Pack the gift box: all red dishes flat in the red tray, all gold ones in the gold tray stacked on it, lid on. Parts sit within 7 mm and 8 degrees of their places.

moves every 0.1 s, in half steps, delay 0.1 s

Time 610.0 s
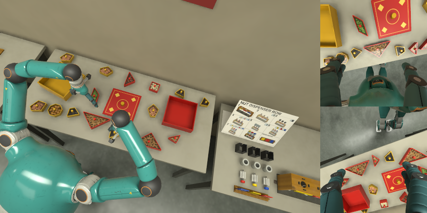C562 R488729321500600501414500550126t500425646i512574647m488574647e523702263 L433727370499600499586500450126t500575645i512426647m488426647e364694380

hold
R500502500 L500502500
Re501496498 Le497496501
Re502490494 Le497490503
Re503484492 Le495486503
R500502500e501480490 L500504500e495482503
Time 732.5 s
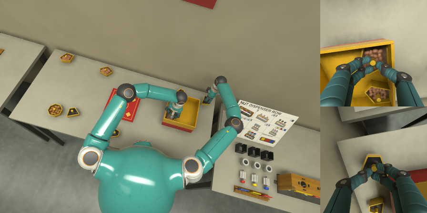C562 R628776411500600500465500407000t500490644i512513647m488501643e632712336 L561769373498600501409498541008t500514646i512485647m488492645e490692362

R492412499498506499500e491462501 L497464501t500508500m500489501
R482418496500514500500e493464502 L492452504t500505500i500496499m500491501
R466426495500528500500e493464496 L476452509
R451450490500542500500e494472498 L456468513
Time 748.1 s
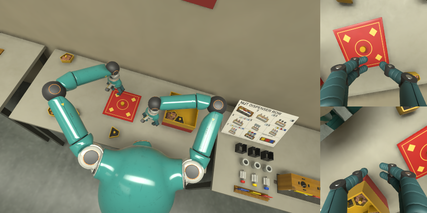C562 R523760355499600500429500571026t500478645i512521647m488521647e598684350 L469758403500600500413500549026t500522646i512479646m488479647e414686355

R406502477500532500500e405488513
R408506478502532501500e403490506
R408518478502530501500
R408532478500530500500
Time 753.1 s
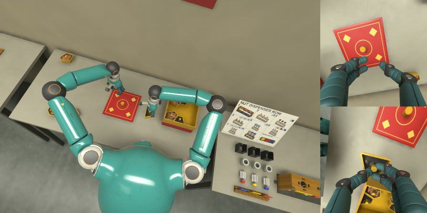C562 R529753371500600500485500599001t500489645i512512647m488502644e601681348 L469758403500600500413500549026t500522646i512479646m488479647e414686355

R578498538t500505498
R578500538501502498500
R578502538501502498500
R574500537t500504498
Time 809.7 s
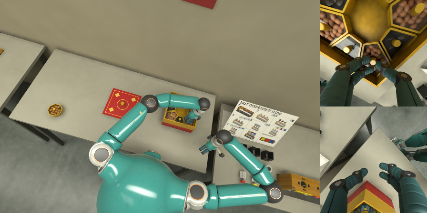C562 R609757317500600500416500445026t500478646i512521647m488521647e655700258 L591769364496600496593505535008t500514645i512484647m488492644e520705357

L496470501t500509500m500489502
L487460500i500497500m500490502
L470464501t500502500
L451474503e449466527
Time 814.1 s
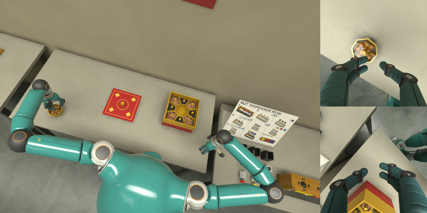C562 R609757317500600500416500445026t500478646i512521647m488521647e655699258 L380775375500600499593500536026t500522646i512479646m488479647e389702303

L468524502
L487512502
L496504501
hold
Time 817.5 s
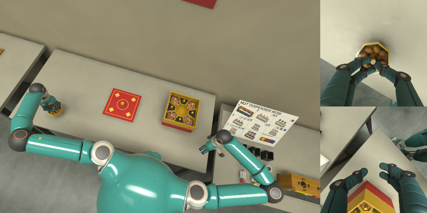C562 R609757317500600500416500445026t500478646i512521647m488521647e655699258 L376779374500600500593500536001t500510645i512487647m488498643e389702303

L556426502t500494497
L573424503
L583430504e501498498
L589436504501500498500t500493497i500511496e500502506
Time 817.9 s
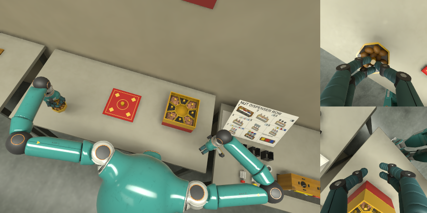C562 R609757317500600500416500445026t500478646i512521647m488521647e655699258 L391761375499600500593501536001t500510645i512487647m488498643e389700300

L591452505t500492497m500501500e502498513
L594468504i500512496e501496522
L594486504e503496528
L593494506e504494531
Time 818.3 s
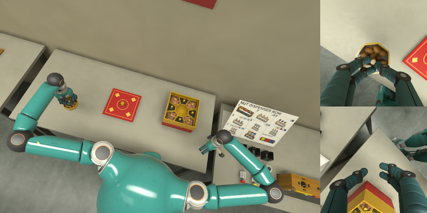C562 R609757317500600500416500445026t500478646i512521647m488521647e655699258 L408754375500600501594500535000t500510645i512487647m488499643e389700302

L591502505t500493497i500510496e506496538
L592500503t500494498m500499501
L592500503t500495498i500509497m500498501
L592500503499500497500t500496498i500508497
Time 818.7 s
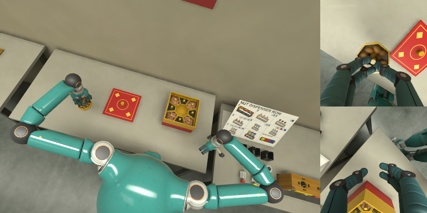C562 R609757317500600500416500445026t500478646i512521647m488521647e655699258 L428754376499600500594501535001t500511645i512487647m488498644e390699310

L594500504
L592500503501498498500t500497499m500498501
L592498503t500496499
L592498503501500498500t500495498m500499500
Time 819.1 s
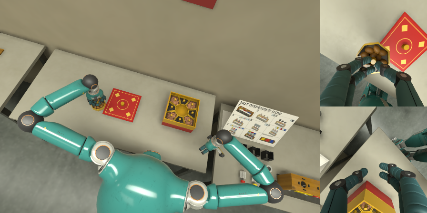C562 R609757317500600500416500445026t500478646i512521647m488521647e655699258 L448753377499600500593500536003t500511645i512487647m488496645e394697323

L594500504i500508497
L592500503t500495498i500507497
L592500503i500508497e546490570
L592500503499500497500e553488568
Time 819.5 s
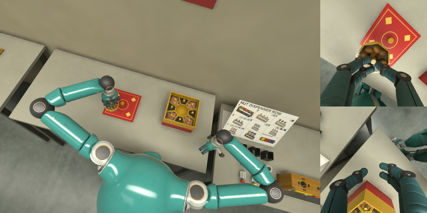C562 R609757317500600500416500445026t500478646i512521647m488521647e655699258 L468753377500600500593500536003t500511645i512487647m488496645e402695338

L591498505t500495498m500501500e558488566
L591500505i500509497e561490563
L592498503
R500500500 L590500502
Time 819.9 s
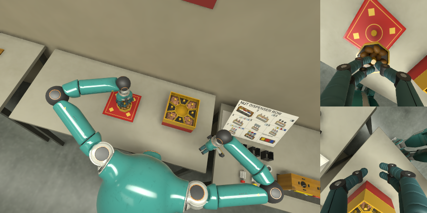C562 R609757317500600500416500445026t500478646i512521647m488521647e655699258 L488753378500600500593500536002t500511645i512488647m488497645e415693352

L592500503
L592500503i500507497m500499500
L594498504t500496498
L592498503501498498500t500496499m500499501e585492535
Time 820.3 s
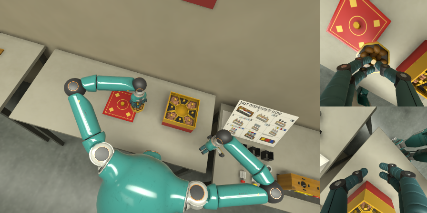C562 R609757317500600500416500445026t500478646i512521647m488521647e655699258 L510753379500600500593500536002t500512645i512488647m488496645e437692366

L592500503e585492528
L592500503t500494498i500508497m500501500
L591500505t500495498m500501500
L589498504t500496498i500506498m500499500
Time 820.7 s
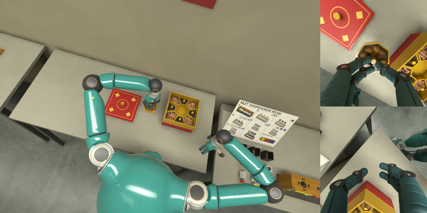C562 R609757317500600500416500445026t500478646i512521647m488521647e655699258 L530753379500600500593500537003t500512646i512488647m488496645e456691372

L590498502
L592500503t500497499i500505499m500498501
L592500503i500505498
L589500504t500496499i500506498
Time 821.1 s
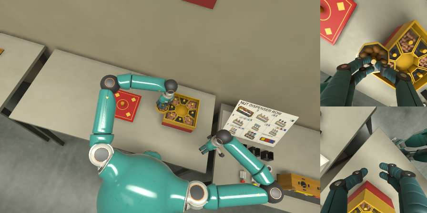C562 R609757317500600500416500445026t500478646i512521647m488521647e655699258 L547753380500600500593500537004t500512646i512487647m488495646e471692373

L589500504e591502486
L589500504t500497499i500505499
L585498503i500504499m500499500
L577500502t500498499
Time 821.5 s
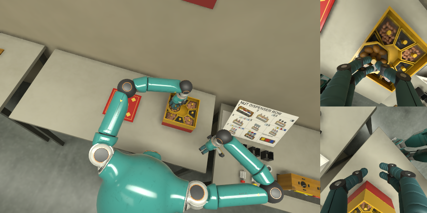C562 R609757317500600500416500445026t500478646i512521647m488521647e655699258 L569753381500600500593500537004t500512646i512487647m488494646e495695369

L560500503i500503498
L544500502m500499500
L525502502t500498499i500503499
L512504502t500497499i500504499
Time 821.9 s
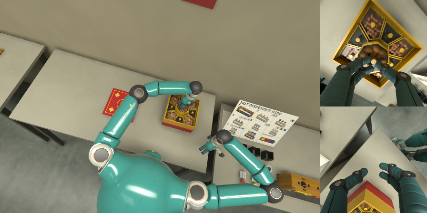C562 R609757317500600500416500445026t500478646i512521647m488521647e655699258 L579753381500600500593500537005t500512646i512487647m488493646e506697364

L504504501t500496498i500505498m500501499
Lt500495498i500506498m500502499
hold
Lt500495498i500507498m500502500
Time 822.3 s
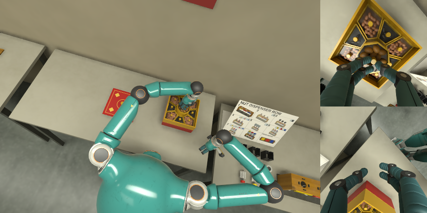C562 R609757317500600500416500445026t500478646i512521647m488521647e655699258 L580754381501600500593499537004t500512646i512487647m488494645e507697364

Lt500494498
Lt500495498
Li500506498
Lt500497499i500505498m500499500
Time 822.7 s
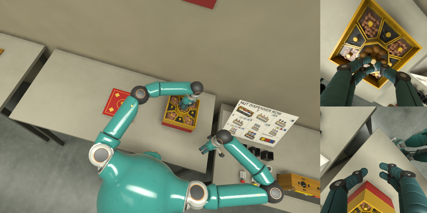C562 R609757317500600500416500445026t500478646i512521647m488521647e655699258 L580754381501600500593499537003t500511646i512487647m488496645e506697364

Lt500498499m500498500
L501498503500498500500t500499499i500504498
L500498506499498502500m500498501
L500500506499498502500t500496498i500505498m500500501
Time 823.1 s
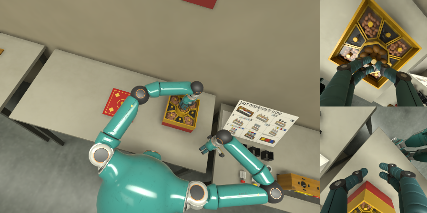C562 R609757317500600500416500445026t500478646i512521647m488521647e655699258 L580754381501600500593499538005t500513646i512488647m488494645e507697364

L503504505t500493497i500507497m500502499
Lt500492497i500508497m500504498
L499500502
Li500509497
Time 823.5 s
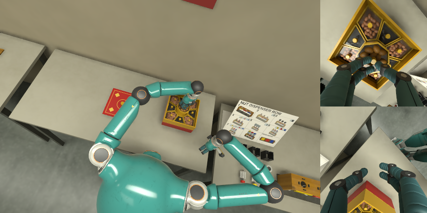C562 R609757317500600500416500445026t500478646i512521647m488521647e655699258 L580754382500600500592500538002t500511645i512488647m488496645e508698364

hold
hold
L500500500502500494500t500494498i500508497
L498502499502500488500t500495498
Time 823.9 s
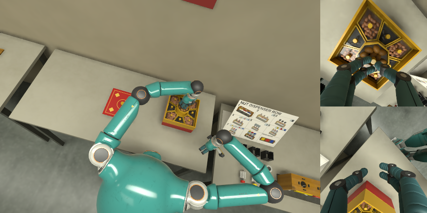C562 R609757317500600500416500445026t500478646i512521647m488521647e655699258 L580754382500600500592500538002t500511645i512488647m488497644e508698364

L496512499i500507497
L498520499m500499500
L501524498t500496499m500499501
L501522498i500507498
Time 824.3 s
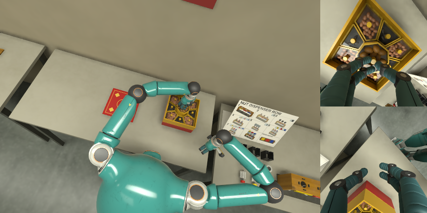C562 R609757317500600500416500445026t500478646i512521647m488521647e655699258 L580758382505600501592495538002t500511645i512487647m488496645e504699366

L500522500i500507497
L500524500i500506498
L498526499t500497498m500499500
L498526499t500498499i500505499m500498501
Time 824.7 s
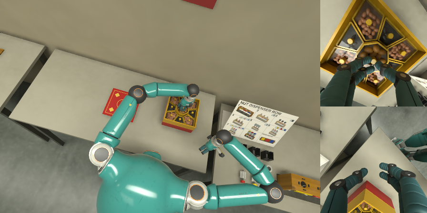C562 R609757317500600500416500445026t500478646i512521647m488521647e655699258 L579763382505600501592495538003t500512646i512488647m488496645e503702367

L500522500i500504499
L501520498t500497499i500505498m500499500
L500516500
L500512500i500504498m500499500
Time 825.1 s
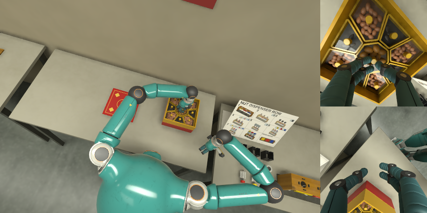C562 R609757317500600500416500445026t500478646i512521647m488521647e655699258 L579767382505600501592495538004t500512646i512488647m488494646e503703367

L500506500
L501504498i500505498m500501500
Lt500496499i500506498
hold
L500502500
Lt500497499i500505498
Lt500498499m500499500
